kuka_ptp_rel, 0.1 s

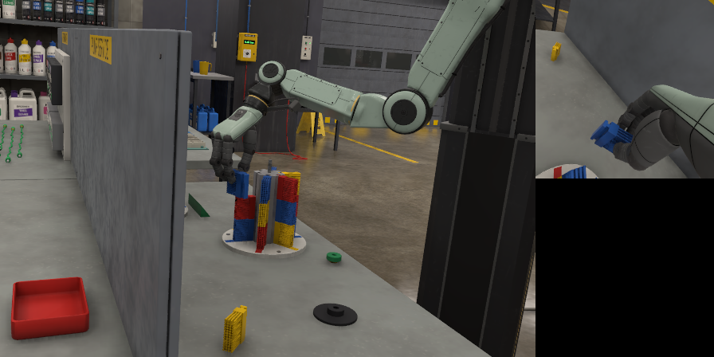R joints 79 16 87 33 -87 -63, 295 -492 203, 0 0 -100, 97 -23 0, 14, tips 19 39 148, 31 71 150, 8 73 149, -13 52 68. Torso joints 835. Base. Camera 1351 322 510, -81 -55 -23, -57 82 7

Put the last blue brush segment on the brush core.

PTP_REL {A1 1.88, A2 2.67, A3 -2.20, A4 0.73, A5 -2.27, A6 -2.28}
GRIP(0.0)
